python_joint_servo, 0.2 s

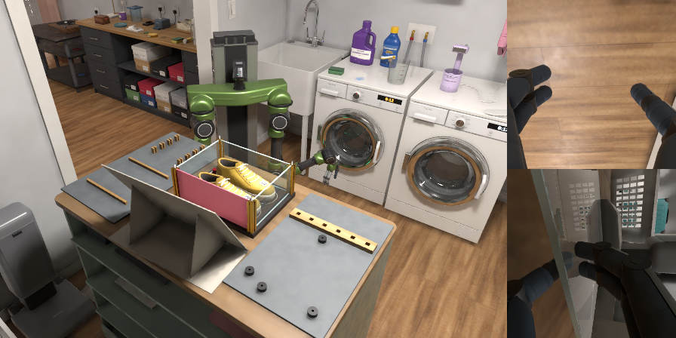R joints 82 7 53 41 -41 -74, 293 -688 67, 79 -56 -24, 20 -14 97, 0, tips 0 -26 143, 12 -8 141, -12 -8 142. L joints 77 -7 127 -29 -90 -140, 111 576 301, 0 0 -100, -57 82 0, 81, tips 0 50 146, 12 -48 147, -12 -49 147. Torso joints 22. Base. Camera 2020 -343 1748, -82 17 -55, 21 98 0
right.servo_j([1.432, 0.115, 0.922, 0.718, -0.712, -1.296])
right.gripper.move(0.000)
right.move_thumb(0.000, -0.026, 0.143)
right.move_index(0.012, -0.008, 0.141)
right.move_middle(-0.012, -0.008, 0.142)
left.servo_j([1.337, -0.130, 2.220, -0.498, -1.576, -2.440])
left.gripper.move(0.081)
left.move_thumb(0.000, 0.050, 0.146)
left.move_index(0.012, -0.048, 0.147)
left.move_middle(-0.012, -0.049, 0.147)
torso.move(0.022)
base.move(0.000, 0.000, 0.000)

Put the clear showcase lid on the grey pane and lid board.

right.servo_j([1.434, 0.103, 0.951, 0.706, -0.726, -1.282])
right.move_thumb(0.000, -0.005, 0.136)
right.move_index(0.012, -0.021, 0.134)
right.move_middle(-0.012, -0.019, 0.136)
left.gripper.move(0.082)
left.move_thumb(0.000, 0.051, 0.145)
left.move_index(0.012, -0.049, 0.147)
